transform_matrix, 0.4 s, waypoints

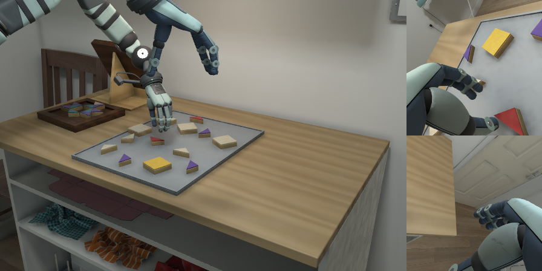R 480 -251 337, 0 0 -100, 100 0 0, 81, tips 13 -10 103, 18 89 104, 3 90 105, -11 90 102. L 520 189 71, 1 -3 -100, -30 95 -3, 37, tips 13 -15 105, 20 -65 105, 5 -65 105, -8 -34 55. Base. Camera 318 -913 499, 27 88 -38, 96 -29 0
right matrix: 0.001 1.000 -0.002 0.480 1.000 -0.001 0.000 -0.251 0.000 -0.002 -1.000 0.337; gripper: 0.081; thumb: 0.013 -0.010 0.103; index: 0.018 0.089 0.104; middle: 0.003 0.090 0.105; ring: -0.011 0.090 0.102
left matrix: -0.953 -0.304 0.006 0.520 -0.304 0.952 -0.029 0.189 0.003 -0.029 -1.000 0.071; gripper: 0.037; thumb: 0.013 -0.015 0.105; index: 0.020 -0.065 0.105; middle: 0.005 -0.065 0.105; ring: -0.008 -0.034 0.055
base: 0.000 0.000 0.000

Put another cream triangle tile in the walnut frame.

right matrix: 0.000 1.000 -0.001 0.480 1.000 0.000 -0.001 -0.252 -0.001 -0.001 -1.000 0.337
left matrix: -0.978 -0.211 -0.004 0.572 -0.211 0.978 0.004 0.107 0.003 0.005 -1.000 0.055; index: 0.020 -0.064 0.105; middle: 0.005 -0.064 0.105
